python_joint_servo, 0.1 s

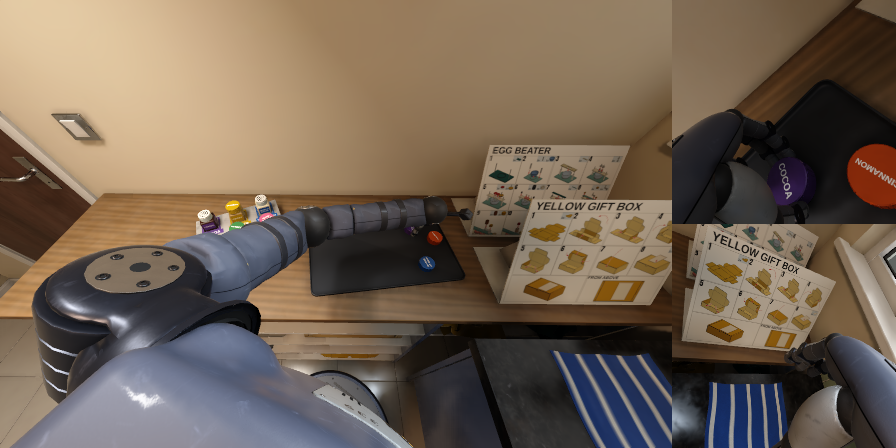R joints 58 105 -32 132 -86 73 -146, 379 -382 369, 0 0 -100, 100 0 0, 96, tips 15 -12 123, 21 106 124, 4 106 125, -13 107 122, -28 104 102. L joints 55 10 -66 63 16 -79 79, 668 91 25, 0 0 -100, -88 -48 0, 37, tips 16 -20 124, 24 -72 125, 6 -73 125, -10 -40 62, -21 -39 56. Torso joints 837. Base. Head 34 50. Camera 114 42 633, 53 35 -77, 55 -83 0
right.servo_j([1.016, 1.830, -0.563, 2.295, -1.505, 1.277, -2.545])
right.gripper.move(0.096)
right.move_thumb(0.015, -0.012, 0.123)
right.move_index(0.021, 0.106, 0.124)
right.move_middle(0.004, 0.106, 0.125)
right.move_ring(-0.013, 0.107, 0.122)
right.move_little(-0.028, 0.104, 0.102)
left.servo_j([0.958, 0.179, -1.148, 1.100, 0.276, -1.379, 1.384])
left.gripper.move(0.037)
left.move_thumb(0.016, -0.020, 0.124)
left.move_index(0.024, -0.072, 0.125)
left.move_middle(0.006, -0.073, 0.125)
left.move_ring(-0.010, -0.040, 0.062)
left.move_little(-0.021, -0.039, 0.056)
torso.move(0.837)
base.move(0.000, 0.000, 0.000)
head.move(0.585, 0.879)

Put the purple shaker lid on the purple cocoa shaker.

right.servo_j([1.016, 1.830, -0.560, 2.298, -1.505, 1.279, -2.542])
left.servo_j([0.942, 0.240, -1.123, 1.214, 0.272, -1.478, 1.431])
left.gripper.move(0.023)
left.move_thumb(0.017, -0.048, 0.116)
left.move_index(0.022, -0.058, 0.122)
left.move_middle(0.006, -0.057, 0.120)
left.move_ring(-0.010, -0.040, 0.060)
left.move_little(-0.020, -0.040, 0.055)
head.move(0.584, 0.879)
